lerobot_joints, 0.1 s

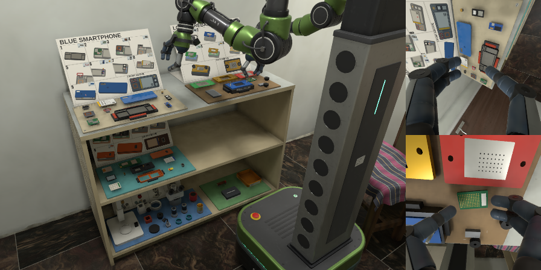R joints -5 16 60 41 -80 80, 541 -113 791, 0 0 -100, 10 -100 0, 50, tips 0 -34 131, 12 33 132, -12 33 132. L joints 20 -6 118 -19 -113 -24, 451 399 980, 53 26 -81, -85 11 -52, 39, tips 0 28 145, 12 -28 147, -12 -27 146. Torso joints 738. Base. Camera -633 920 1365, 73 -45 -52, -53 -85 0
{"right_j1.pos": -4.6, "right_j2.pos": 16.5, "right_j3.pos": 60.2, "right_j4.pos": 40.7, "right_j5.pos": -80.1, "right_j6.pos": 80.3, "right_grip.pos": 40, "right_thumb_x.pos": 0.0, "right_thumb_y.pos": -34.0, "right_thumb_z.pos": 131.0, "right_index_x.pos": 11.5, "right_index_y.pos": 33.1, "right_index_z.pos": 132.0, "right_middle_x.pos": -11.5, "right_middle_y.pos": 33.0, "right_middle_z.pos": 132.1, "left_j1.pos": 20.0, "left_j2.pos": -5.9, "left_j3.pos": 118.2, "left_j4.pos": -19.1, "left_j5.pos": -113.3, "left_j6.pos": -24.0, "left_grip.pos": 31, "left_thumb_x.pos": 0.0, "left_thumb_y.pos": 28.2, "left_thumb_z.pos": 145.5, "left_index_x.pos": 11.5, "left_index_y.pos": -27.6, "left_index_z.pos": 146.6, "left_middle_x.pos": -11.5, "left_middle_y.pos": -27.5, "left_middle_z.pos": 146.3, "t1.pos": 737.6, "forward.pos": 0.0, "left.pos": 0.0, "turn_left.pos": 0.0}

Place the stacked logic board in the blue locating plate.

{"right_j1.pos": -4.5, "right_j2.pos": 16.7, "right_j3.pos": 59.4, "right_j4.pos": 40.8, "right_j5.pos": -79.5, "right_j6.pos": 80.3, "right_grip.pos": 40, "right_thumb_x.pos": 0.0, "right_thumb_y.pos": -34.1, "right_thumb_z.pos": 130.9, "right_index_x.pos": 11.5, "right_index_y.pos": 33.5, "right_index_z.pos": 131.7, "right_middle_x.pos": -11.5, "right_middle_y.pos": 33.2, "right_middle_z.pos": 131.8, "left_j1.pos": 20.0, "left_j2.pos": -5.9, "left_j3.pos": 118.2, "left_j4.pos": -19.1, "left_j5.pos": -113.3, "left_j6.pos": -24.1, "left_grip.pos": 31, "left_thumb_x.pos": 0.0, "left_thumb_y.pos": 28.1, "left_thumb_z.pos": 145.1, "left_index_x.pos": 11.5, "left_index_y.pos": -27.5, "left_index_z.pos": 146.7, "left_middle_x.pos": -11.5, "left_middle_y.pos": -27.8, "left_middle_z.pos": 146.4, "t1.pos": 737.5, "forward.pos": 0.0, "left.pos": 0.0, "turn_left.pos": 0.0}
